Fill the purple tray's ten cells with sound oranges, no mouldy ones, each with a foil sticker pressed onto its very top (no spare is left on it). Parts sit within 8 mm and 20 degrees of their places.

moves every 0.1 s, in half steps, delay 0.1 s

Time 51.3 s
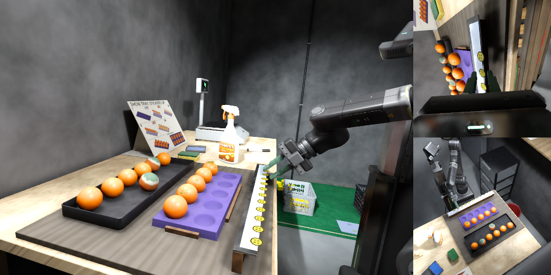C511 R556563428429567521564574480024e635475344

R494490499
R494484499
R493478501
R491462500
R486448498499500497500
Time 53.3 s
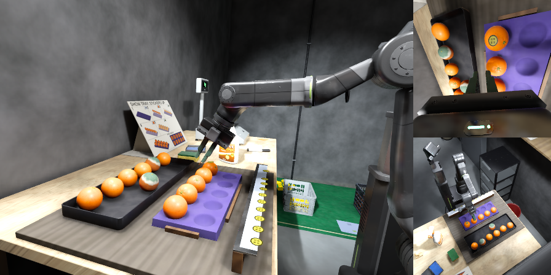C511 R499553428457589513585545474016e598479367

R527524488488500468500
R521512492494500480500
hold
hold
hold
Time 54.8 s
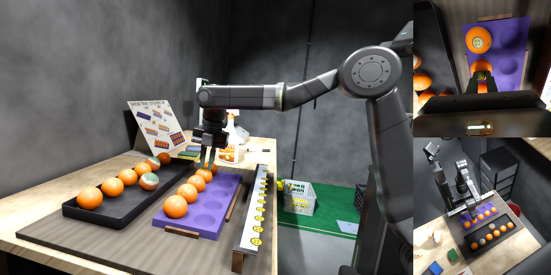C511 R505560427490599503595511471016e586485372

R506506496501500498508
R506504496
hold
hold
hold
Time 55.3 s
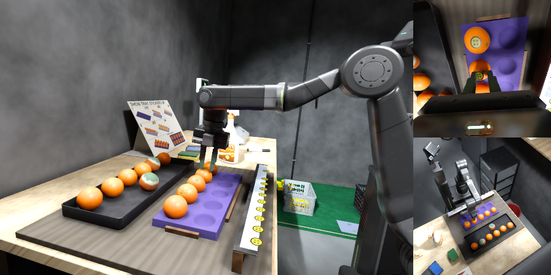C511 R505560426490599504595511471025e586485372

hold
R501494498
R502488496
R506490496
R509498495
R506506496
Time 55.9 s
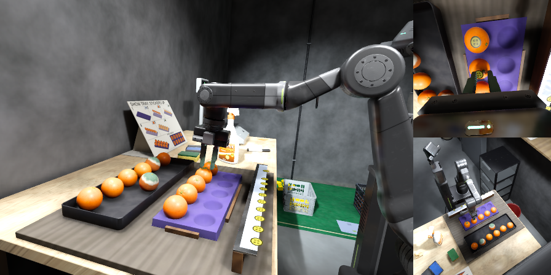C511 R506558426490599504595510471025e587484372

R503508497
R501506498
hold
hold
R506474496499500502500
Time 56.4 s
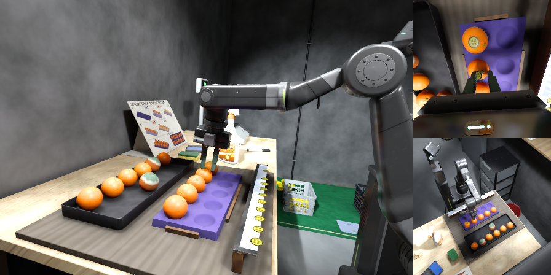C511 R506560426490599504595511471025e587484371

R519446491501500507500
R550448481505500518500
R580468470508500526500
R588482466510500531500
R586490467511500534500
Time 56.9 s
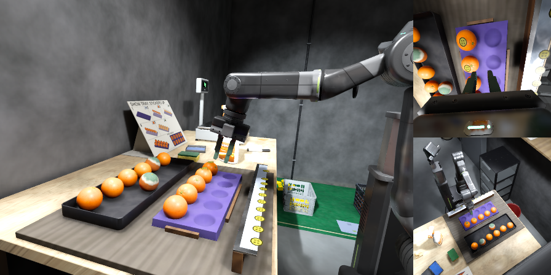C511 R519550421475597508592526472025e603478365

R581496467510500535500
R580496469512500536500
R582494469512500536500
R583498468510500535500
R583514468509500533500
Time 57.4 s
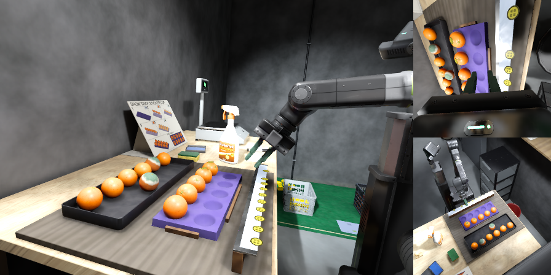C511 R541549413444581517578558476025e639475347

R576530469511500529500
R547544480508500521500
R517548492504500511500
R500532500500500504500
hold
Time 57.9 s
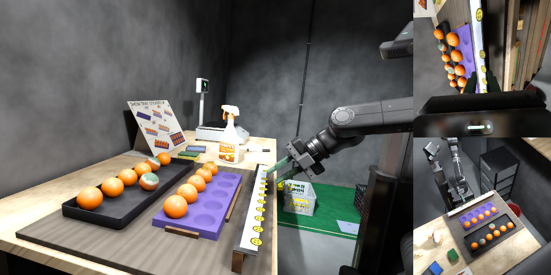C511 R554559408429567522564574481025e654479334

hold
R501500498
R498502499
R491510500501500498500
R483516503
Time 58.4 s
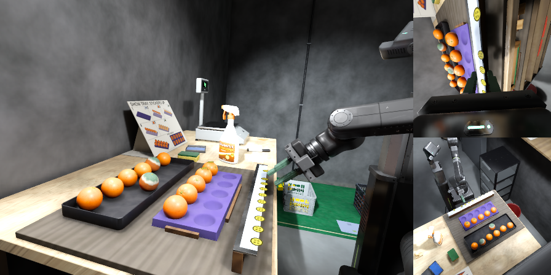C511 R554559408429567522564574480025e653478334

R483516503
R488512503
R493506501
R496500500
R496496500
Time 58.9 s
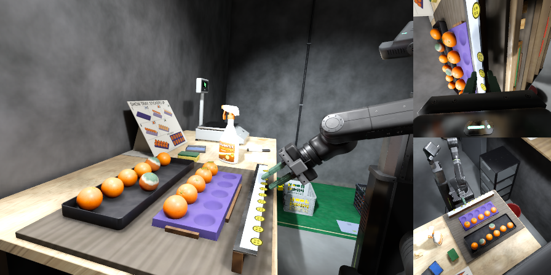C511 R550563409429567522564574481025e649477338

R493492501
R493486501
R493480501
R491462500501500498500
R486448498499500497500
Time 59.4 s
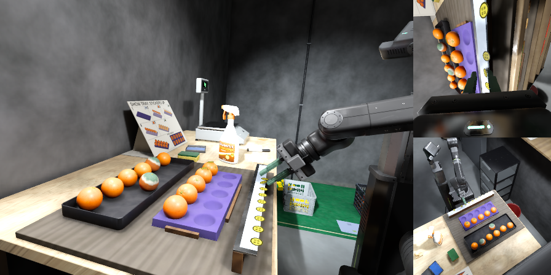C511 R549559410429567522565574481025e649477339

R461448500496500494500
R432460500496500489500
R412480499498500486500
R407494501496500485492
R407502501496500485500
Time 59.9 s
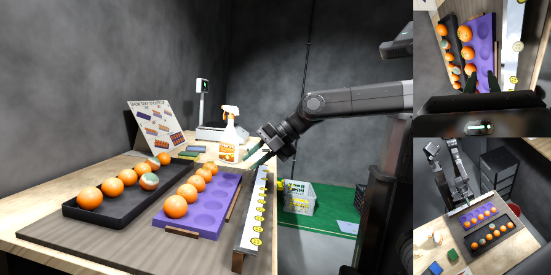C511 R533549410436575520571567479025e644475345

R408504500496500485500
R408504500496500485500
R408502500495500487500
R408502500495500487500
R414504500496500489500
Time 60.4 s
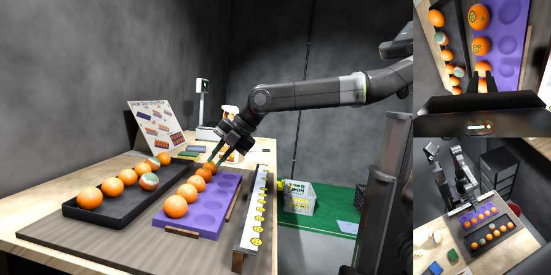C511 R507550410448584517580554476017e618475356

R433510498497500492500
R457516498496500494500
R482520496496500485500
R501526494493500473500
R517526492489500466500
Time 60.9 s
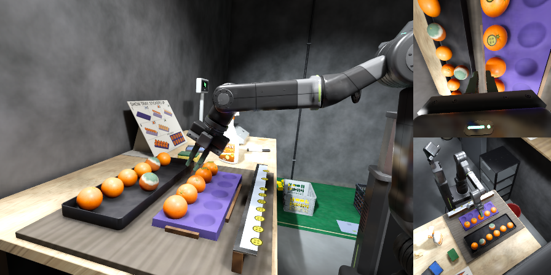C511 R494554410460591513587542474017e599479361

R528522491488500468500
R521510492494500480500
R509502495
hold
hold
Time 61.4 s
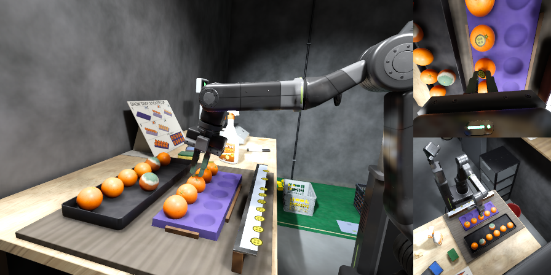C511 R498558409478597507593523471017e592481363

hold
hold
hold
R503500499
hold
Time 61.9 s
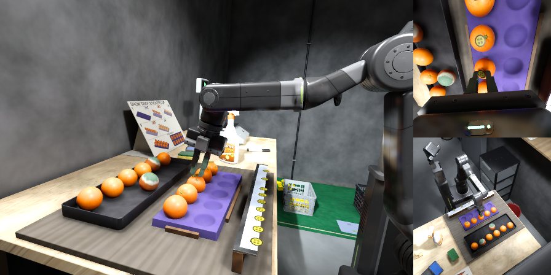C511 R498558409478597507593523471017e592481363

hold
hold
R505498498496500489500
R509498495493500481500
R506502496495500482500
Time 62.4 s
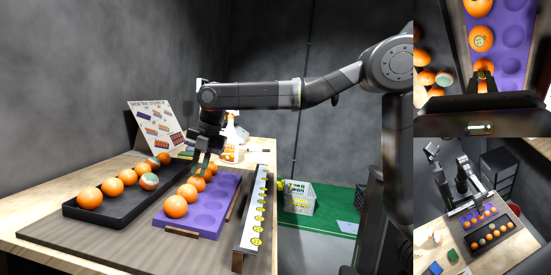C511 R499558409483598506594518471017e591482364

R504504495497500488500
R503510497
R501510498
R503506499
hold
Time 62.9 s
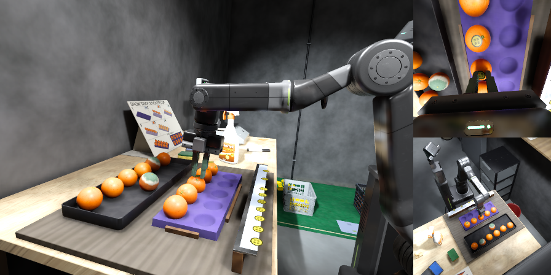C511 R499560408490599504595511471017e586484365

R505506498
R508506497498500499507
hold
hold
hold
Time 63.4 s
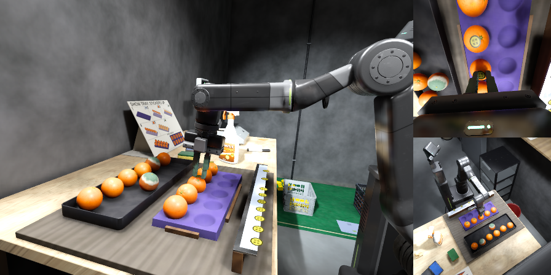C511 R500560408490599503595511471017e587483365

hold
hold
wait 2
R502494496
R502488496
R506490496
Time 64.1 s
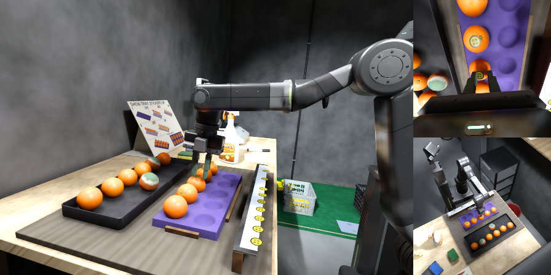C511 R500560408490599503595510471024e587483365

R508498497
R506506496
R503510497
hold
hold
